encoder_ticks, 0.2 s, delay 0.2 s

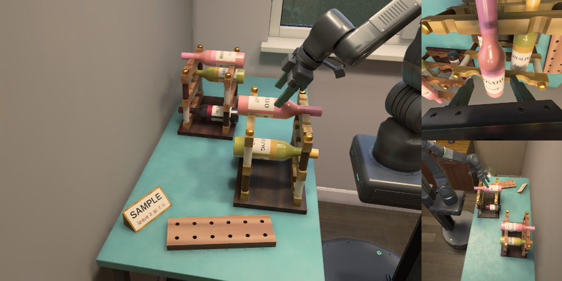R joints -29 6 120 -36 41 48, 432 47 306, 45 -19 -87, -4 97 -24, 71. Torso joints 485. Base. Camera 452 985 757, 15 -82 -55, -98 -19 1
1718,2115,3408,1637,2519,2597,71,485,0,0,2048

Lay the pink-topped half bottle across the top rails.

1704,2056,3331,1706,2642,2508,71,485,0,0,2048
